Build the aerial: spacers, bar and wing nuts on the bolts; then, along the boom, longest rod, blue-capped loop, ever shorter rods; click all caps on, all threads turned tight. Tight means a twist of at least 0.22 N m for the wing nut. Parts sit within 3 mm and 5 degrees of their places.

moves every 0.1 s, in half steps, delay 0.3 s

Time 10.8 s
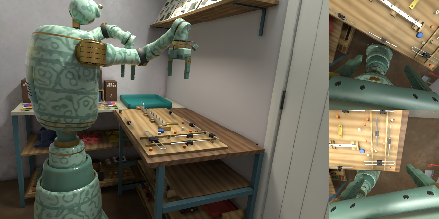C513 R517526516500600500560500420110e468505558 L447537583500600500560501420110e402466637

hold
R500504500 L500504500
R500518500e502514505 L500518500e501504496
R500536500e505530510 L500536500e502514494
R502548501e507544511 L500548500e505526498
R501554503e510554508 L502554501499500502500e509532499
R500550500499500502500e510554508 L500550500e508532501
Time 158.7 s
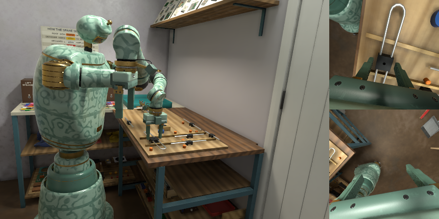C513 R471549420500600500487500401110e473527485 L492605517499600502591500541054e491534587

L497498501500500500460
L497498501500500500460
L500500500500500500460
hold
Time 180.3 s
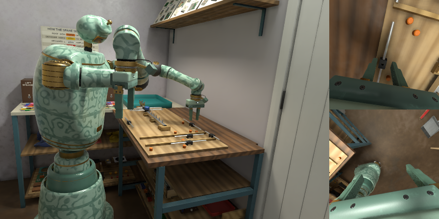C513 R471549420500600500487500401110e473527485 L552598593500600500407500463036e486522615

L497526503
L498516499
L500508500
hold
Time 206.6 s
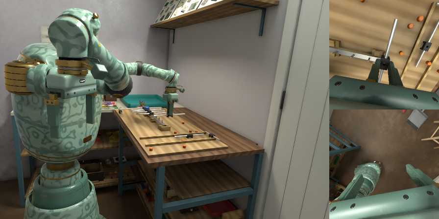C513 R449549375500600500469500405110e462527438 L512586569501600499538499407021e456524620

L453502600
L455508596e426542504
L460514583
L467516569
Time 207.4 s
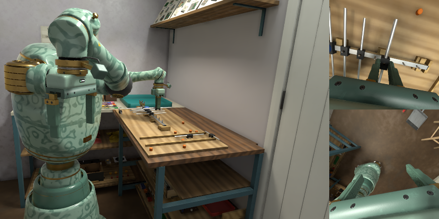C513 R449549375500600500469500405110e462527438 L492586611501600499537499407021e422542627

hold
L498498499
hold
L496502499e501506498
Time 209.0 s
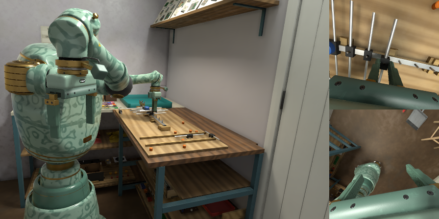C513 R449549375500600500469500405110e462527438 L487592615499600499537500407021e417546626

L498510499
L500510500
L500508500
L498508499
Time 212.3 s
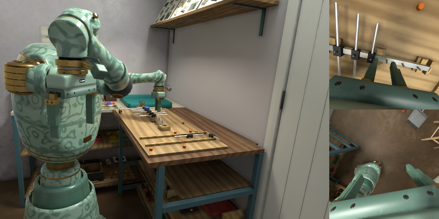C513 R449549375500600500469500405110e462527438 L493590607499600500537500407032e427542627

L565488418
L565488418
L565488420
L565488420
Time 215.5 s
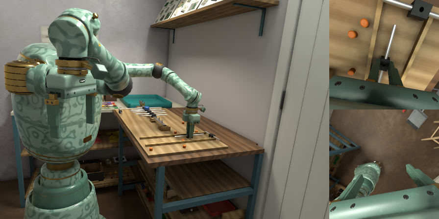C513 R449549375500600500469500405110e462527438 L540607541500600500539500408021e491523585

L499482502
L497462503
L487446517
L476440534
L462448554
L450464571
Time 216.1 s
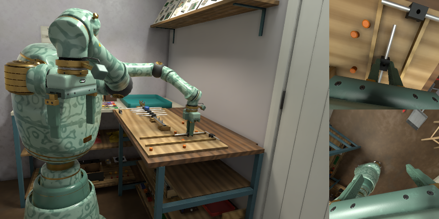C513 R449549375500600500469500405110e462527438 L540603541500600500538500408021e491521587

L443472581
L443474583
L441476582
L441478582
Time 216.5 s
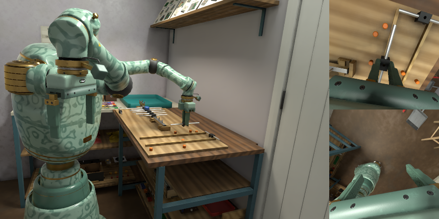C513 R449549375500600500469500405110e462527438 L532592552501600500539500408021e482517599

L441476582
L441478582
L442484585502502501500
L440492584
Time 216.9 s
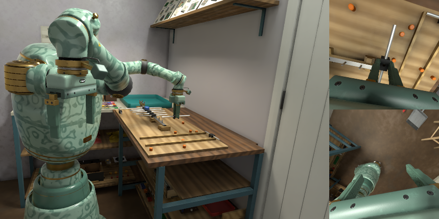C513 R449549375500600500469500405110e462527438 L520587569500600500538499408021e465521615

L441500582
L447510578
L454516566
L462518554
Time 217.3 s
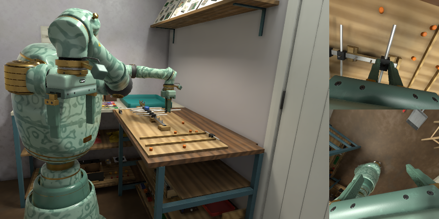C513 R449549375500600500469500405110e462527438 L507584587501600499537499407021e445530625

L472516541e459526501
L479514528
hold
L496502505
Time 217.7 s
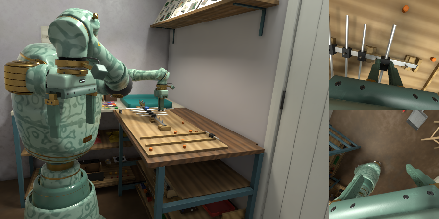C513 R449549375500600500469500405110e462527438 L497586601500600500537499407021e430537627

hold
hold
hold
L496502499
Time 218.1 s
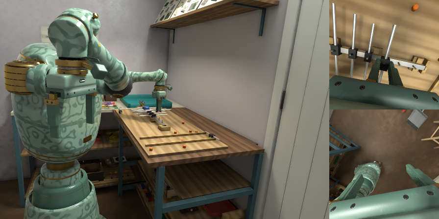C513 R449549375500600500469500405110e462527438 L495588604500600500537500407021e426540627

L494506498
L494508498
L494508498
L493506497
L493506497
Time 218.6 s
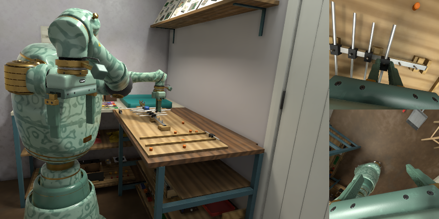C513 R449549375500600500469500405110e462527438 L494589604500600500537500407021e426540627

L493508497
L494508498
L494506498
L494506498499502502500
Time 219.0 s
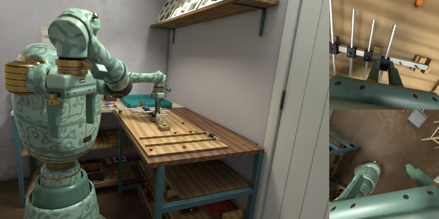C513 R449549375500600500469500405110e462527438 L493591604500600500537500407021e425541627

L494508498
L496510499
L498510499
L500508500
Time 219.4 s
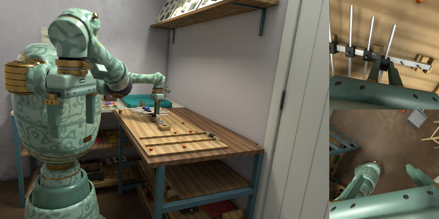C513 R449549375500600500469500405110e462527438 L492593603499600500537500407021e424541627

L500508500
L500510500
L498510499e496510499
L498508499
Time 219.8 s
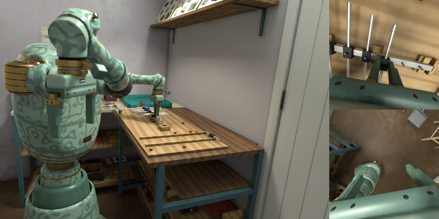C513 R449549375500600500469500405110e462527438 L492595603499600500537500407021e424541627

L498508499
L500510500
L500510500
L498510499
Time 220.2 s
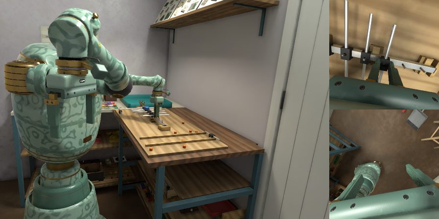C513 R449549375500600500469500405110e462527438 L492598603499600500537500407021e424542627

L498508499
L498508499
hold
hold
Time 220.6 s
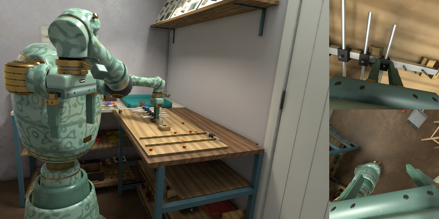C513 R449549375500600500469500405110e462527438 L492600603499600500537500407021e424543627

hold
L497500501500500500510
L497500501500500500507
hold
L500500500
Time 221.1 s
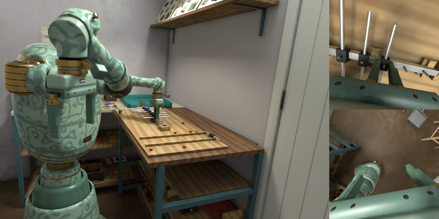C513 R449549375500600500469500405110e462527438 L492601603499600500537500407021e424543627

L500490500
L500472500
L498452499e502494501
L498438499e504490501
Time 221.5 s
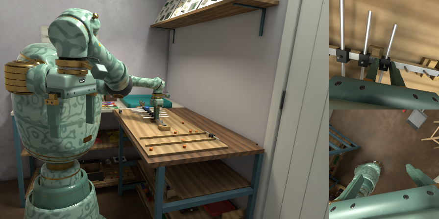C513 R449549375500600500469500405110e462527438 L491601603499600500537500407028e423543627

L500438500e507482503
L500448500e507484503
L501464498
hold
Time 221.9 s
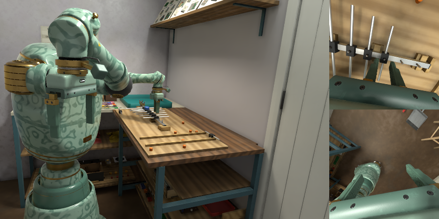C513 R449549375500600500469500405110e462527438 L491590603500600500537500407028e423541627

L500496500
hold
hold
B498502504
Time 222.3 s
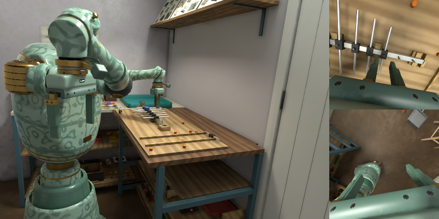C513 R449549375500600500469500405110e462527438 L492584603500600500537500407028e425539628

B492506516
L497500503 B484511533
B477516548
B471520559
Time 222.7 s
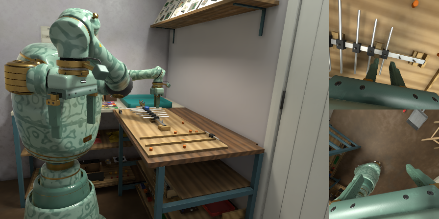C513 R450549376500600500470500405110e462527439 L490584604499600500538500407028e424539628

B468521565
B467521566
B469520561
B474518552
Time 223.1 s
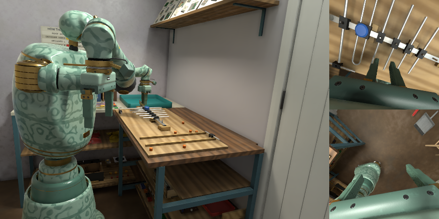C513 R460549398500600500485500401110e463527459 L465584630499600500551500414028e399539642

B482514539
B490508522
hold
hold
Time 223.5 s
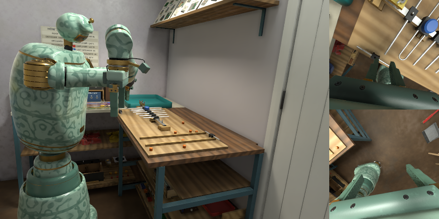C513 R466548425500600500502500400110e459527486 L431584654500600499565500424028e363539654

hold
hold
hold
hold
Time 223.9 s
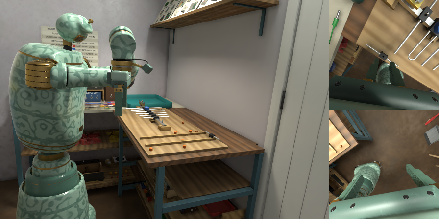C513 R467549428500600500505500400110e457527492 L427584657500600500567500426028e355539656

L496508500500472500500
L492520503500444500500e491502496
L490524505500434500500
L490522505501432498508
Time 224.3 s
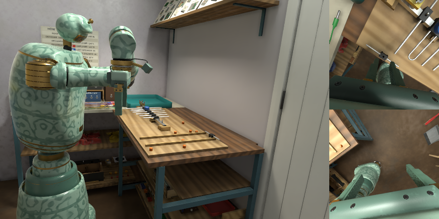C513 R467549428500600500505500400110e457527492 L427584657500600500569500427028e355539656

L490522505501432498500e487500495
L490522505500434500500e491500496
L490524505500434500500e489502496
L489524502501436498500e489496496
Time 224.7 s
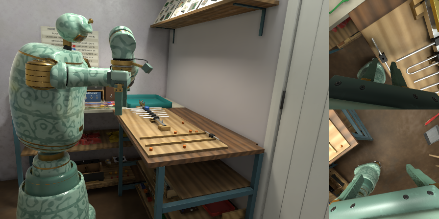C513 R467549428500600500505500400110e457527492 L425589658500600500593500464033e353538656

L489522502501444498500e487498495
L490518505500456500500e493498497
L494512504500476500500e494502498
hold
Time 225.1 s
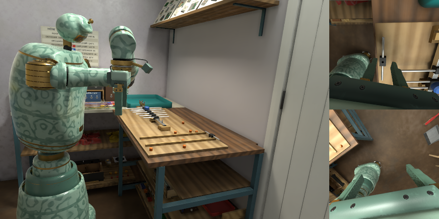C513 R467549428500600500505500400110e457527492 L423595658500600500598500518036e351538655

hold
L501498498500500500500
hold
hold
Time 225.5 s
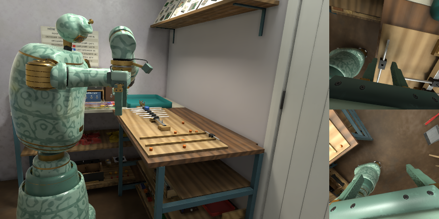C513 R467549428500600500505500400110e457527492 L422597659500600500594500533036e350538654

L502508488
L507516477
L508528473
L507536477e512506502
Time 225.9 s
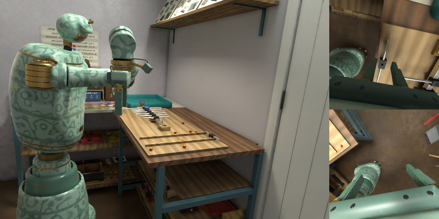C513 R467549428500600500505500400110e457527492 L422597659500600500594500533036e350538654

L503534486e510506502
L500524494e504508500
L498516499
L500508500
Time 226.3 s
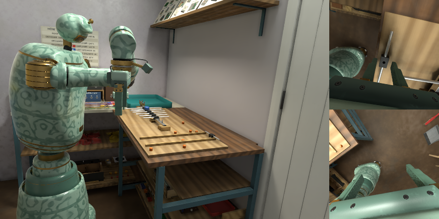C513 R467549428500600500505500400110e457527492 L424604654499600500594501533036e352538655

hold
hold
L498498499500500500464
hold
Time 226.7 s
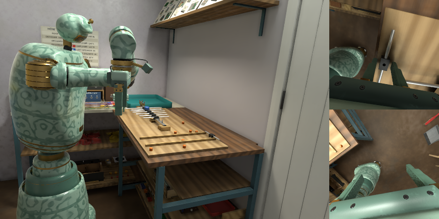C513 R467549428500600500505500400110e457527492 L424607653500600500594500533036e353539655

L500500500
hold
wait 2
L500482500
L498462499
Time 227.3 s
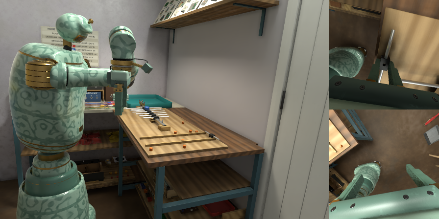C513 R467549428500600500505500400110e457527492 L424607653500600500594500533021e353539655

L498442499
L498428499e496490500
L498424499e499490502
L500428500e505486504
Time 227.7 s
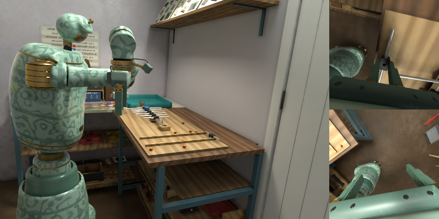C513 R467549428500600500505500400110e457527492 L424601653500600500594500533021e352538655

L500440500
L500456500
L500476500
hold
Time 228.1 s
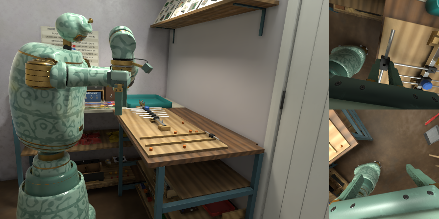C513 R467549428500600500505500400110e457527492 L424586653500600500594500533021e351535655

hold
hold
B501500498
B504501489
B509501477
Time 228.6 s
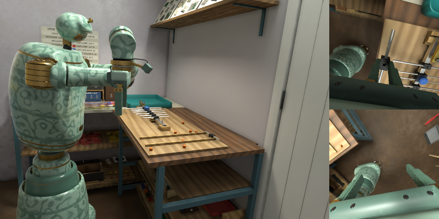C513 R467549428500600500505500400110e457527492 L424581653500600500594500533021e352533656

B514501466
B518501455
B522500446
B524500440
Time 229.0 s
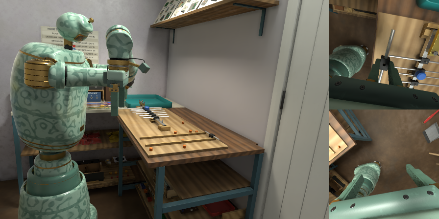C513 R465548424500600500500500400110e458527489 L432581651500600500596500528021e358533656

B526501435
B527501433
B527501434
B526500436
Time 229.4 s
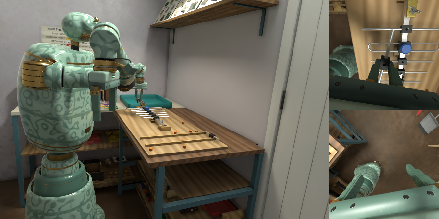C513 R457549408500600500483500401110e461527474 L463581637500600500599500512021e388533655

B524500441
B521501449
B517501458
B512501469
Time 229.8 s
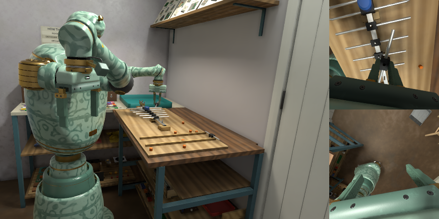C513 R444549391500600500464500407110e461527455 L495581615499600500600501492021e426533647

B508501481
L497498501498500499500
hold
hold
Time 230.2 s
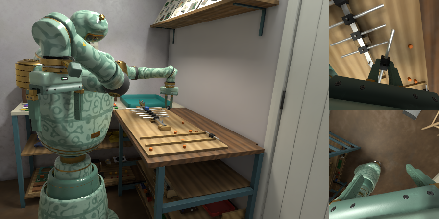C513 R435549383500600500454500411110e459527443 L511581599499600500598501481021e449533638

hold
hold
L491504496500524500500
L480510490500546500500
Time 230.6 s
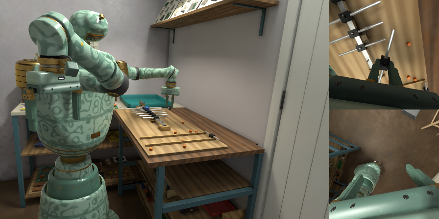C513 R435549382500600500453500412110e459527442 L512581598500600499598500480021e451533637

L475512488500556500500e484516503
Re501500498 L476512489500558500500e485522499
L476512489500558500500e486524497
L475512486500556500500e485520499
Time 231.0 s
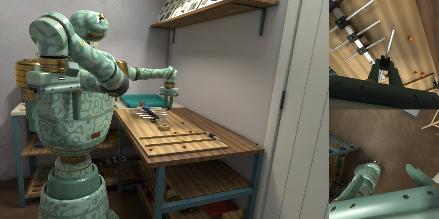C513 R435549382500600500453500412110e459527442 L509583597500600500591500459021e450534637

L475514488500558500500e485516499
L476514489502556501500e485520499
L479512488500546500500
L480510490500534500500
